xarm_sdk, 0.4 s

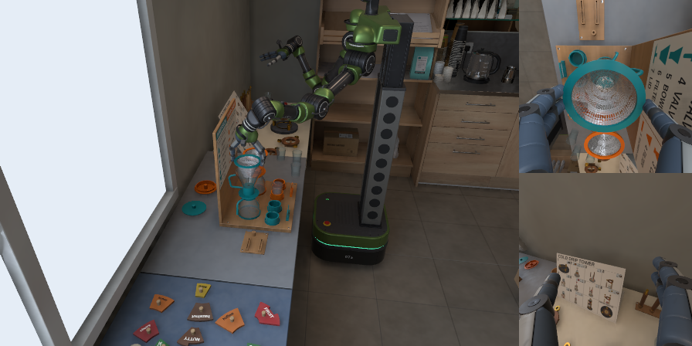R 597 -218 397, 85 40 -34, 42 -91 0, 126, tips 0 -75 146, 12 74 147, -12 74 147. L 527 797 284, 0 -1 -100, 100 -8 0, 106, tips 0 61 145, 12 -63 146, -12 -63 147. Base. Camera 258 2173 1075, 13 -84 -52, -99 -15 -1
right.set_servo_cartesian([596.8, -217.9, 397.4, 179.8, -70.0, 25.0])
right.set_gripper_position(850)
right.move_thumb(0.0, -74.9, 145.6)
right.move_index(11.5, 73.7, 146.7)
right.move_middle(-11.5, 73.7, 146.7)
left.set_servo_cartesian([527.2, 796.6, 283.5, -179.9, 0.3, 85.2])
left.set_gripper_position(716)
left.move_thumb(0.0, 60.6, 145.2)
left.move_index(11.5, -62.7, 146.5)
left.move_middle(-11.5, -62.7, 147.0)
base.move(0.0, 0.0, 0.0)

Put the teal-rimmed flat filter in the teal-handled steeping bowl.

right.set_servo_cartesian([596.7, -218.0, 397.4, 180.1, -70.1, 24.8])
right.move_thumb(0.0, -74.8, 145.6)
left.set_servo_cartesian([527.7, 796.9, 261.5, -179.8, 1.0, 85.2])
left.set_gripper_position(613)
left.move_thumb(0.0, 53.4, 146.3)
left.move_index(11.5, -56.3, 147.6)
left.move_middle(-11.5, -57.6, 148.0)
